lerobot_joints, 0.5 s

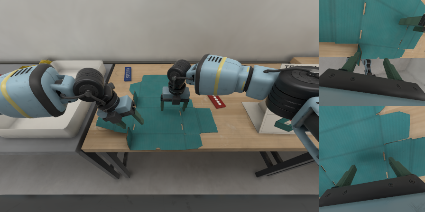R joints 112 16 -101 75 -89 76 -121, 567 -67 844, 0 3 -100, 0 -100 -3, 94. L joints 110 45 -92 116 -89 65 -110, 442 105 908, 0 -38 -92, 1 -92 38, 70. Torso joints 414. Base. Head 0 50. Camera 186 0 1316, 64 0 -77, 0 -100 0
{"right_j1.pos": 112.4, "right_j2.pos": 15.8, "right_j3.pos": -101.5, "right_j4.pos": 74.5, "right_j5.pos": -89.0, "right_j6.pos": 75.9, "right_j7.pos": -121.1, "right_grip.pos": 86, "left_j1.pos": 110.4, "left_j2.pos": 44.9, "left_j3.pos": -91.7, "left_j4.pos": 116.3, "left_j5.pos": -88.5, "left_j6.pos": 65.4, "left_j7.pos": -109.5, "left_grip.pos": 63, "t1.pos": 414.0, "forward.pos": 0.0, "left.pos": 0.0, "turn_left.pos": 0.0, "pan.pos": 0.0, "tilt.pos": 50.0}

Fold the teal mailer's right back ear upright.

{"right_j1.pos": 110.3, "right_j2.pos": 17.8, "right_j3.pos": -99.2, "right_j4.pos": 58.6, "right_j5.pos": -86.2, "right_j6.pos": 76.0, "right_j7.pos": -139.5, "right_grip.pos": 80, "left_j1.pos": 113.6, "left_j2.pos": 24.0, "left_j3.pos": -97.4, "left_j4.pos": 93.7, "left_j5.pos": -90.9, "left_j6.pos": 77.0, "left_j7.pos": -109.7, "left_grip.pos": 86, "t1.pos": 414.8, "forward.pos": 0.0, "left.pos": -0.2, "turn_left.pos": 0.0, "pan.pos": 0.0, "tilt.pos": 50.0}
